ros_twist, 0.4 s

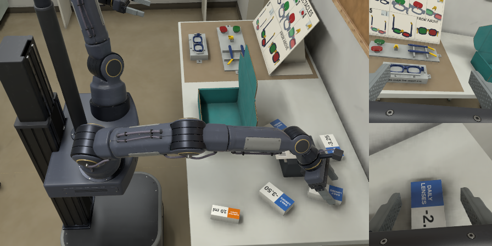R 799 -329 55, 60 -25 -76, -38 -92 0, 82. L 208 472 228, 95 -20 -24, -17 -97 14, 110. Base. Camera 324 -942 1025, 2 68 -73, 100 -4 -1

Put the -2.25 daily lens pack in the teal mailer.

right_twist: {linear: {x: 0.024, y: -0.010, z: -0.063}, angular: {x: 0.00, y: 0.00, z: 0.02}}
right_gripper: {position: 0.042}
left_twist: {linear: {x: 0.000, y: 0.000, z: 0.000}, angular: {x: 0.00, y: 0.00, z: 0.00}}
left_gripper: {position: 0.110}
cmd_vel: {linear: {x: 0.000, y: 0.000}, angular: {z: 0.000}}
